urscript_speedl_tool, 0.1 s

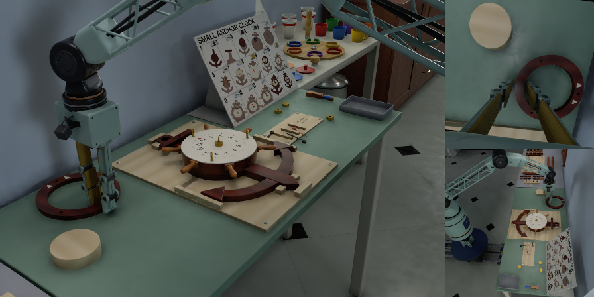R -293 637 980, 0 100 0, -79 0 62, 42. Base. Camera 657, -1 46 89, 100 1 0

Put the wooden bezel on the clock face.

speedl(in_tool([0.000, 0.000, 0.000, 0.00, 0.00, 0.00]), a=5)
rq_move(195)
set_base([0.000, 0.000, 0.00])
